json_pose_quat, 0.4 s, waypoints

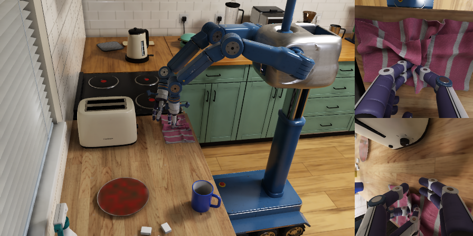R 715 56 51, 28 57 -77, 9 -82 -57, 20, tips 0 -19 146, 12 18 147, -12 18 147. L 638 83 18, 1 -3 -100, 0 100 -3, 0, tips 0 10 147, 12 -6 148, -12 -5 148. Camera 908 1398 931, -18 -82 -54, -98 19 5
{"right": {"position": [0.715, 0.056, 0.051], "rotation": [0.302, -0.941, 0.001, -0.151], "gripper": 0.020, "thumb": [0.000, -0.019, 0.146], "index": [0.012, 0.018, 0.147], "middle": [-0.012, 0.018, 0.147]}, "left": {"position": [0.638, 0.083, 0.018], "rotation": [0.005, 0.001, 1.000, -0.013], "gripper": 0.000, "thumb": [0.000, 0.010, 0.147], "index": [0.012, -0.006, 0.148], "middle": [-0.012, -0.005, 0.148]}}

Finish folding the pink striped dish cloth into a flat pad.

{"right": {"position": [0.716, 0.057, 0.051], "gripper": 0.021, "thumb": [0.000, -0.020, 0.146], "middle": [-0.012, 0.019, 0.147]}, "left": {"position": [0.638, 0.083, 0.022], "rotation": [0.004, 0.001, 1.000, -0.013], "thumb": [0.000, -0.007, 0.139], "index": [0.012, 0.007, 0.142], "middle": [-0.012, 0.008, 0.142]}}
